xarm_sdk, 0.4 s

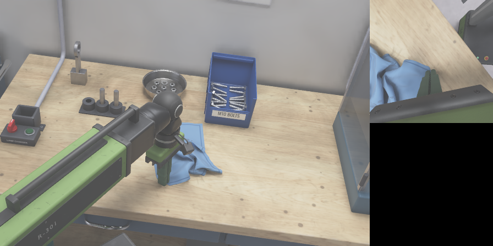R 202 -573 13, -3 -1 -100, -29 96 0, 2. Camera -464 24 987, 54 -53 -65, -63 -77 10
arm.set_servo_cartesian([202.3, -572.9, 13.4, -179.8, -2.1, -163.1])
arm.set_gripper_position(15)

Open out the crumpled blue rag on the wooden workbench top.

arm.set_servo_cartesian([211.6, -560.6, 28.2, -183.9, -20.2, -163.4])
arm.set_gripper_position(1)
